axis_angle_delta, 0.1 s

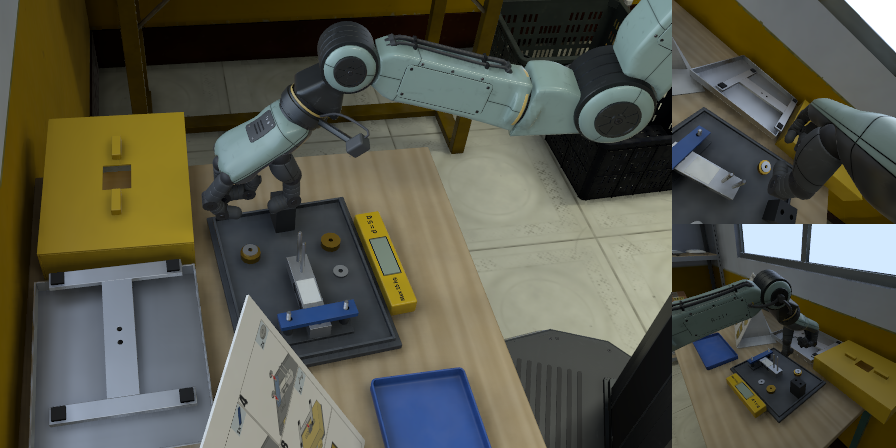R 646 182 118, -1 1 -100, 88 47 -1, 21, tips 22 27 130, 23 82 130, 8 53 89, -13 49 80. Base. Camera 444 925 951, 8 -67 -74, -98 -20 8

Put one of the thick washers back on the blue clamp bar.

position: 0.8 -0.7 -1.5; rotation: -0.44 -0.84 -0.32 0.3; gripper: 1.8; thumb: 0.1 0.4 -0.1; index: 0.0 0.0 0.0; middle: 0.0 -0.1 0.0; ring: 0.0 -0.1 0.0
base: 0.0 0.0 0.0
